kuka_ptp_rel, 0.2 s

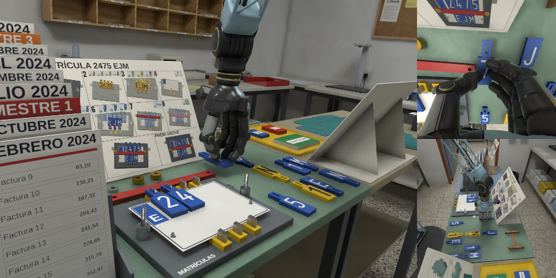R joints -19 53 -21 94 27 38 61, 775 61 59, 0 0 -100, 24 -97 0, 12, tips 0 -19 176, 30 6 173, 0 17 179, -30 16 179. Torso joints 624. Base. Camera 97 511 335, 82 -49 -29, -49 -87 9

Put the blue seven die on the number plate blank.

PTP_REL {A1 -3.53, A2 -3.12, A3 -0.83, A4 4.73, A5 0.66, A6 -1.25, A7 1.15}
GRIP(0.0)
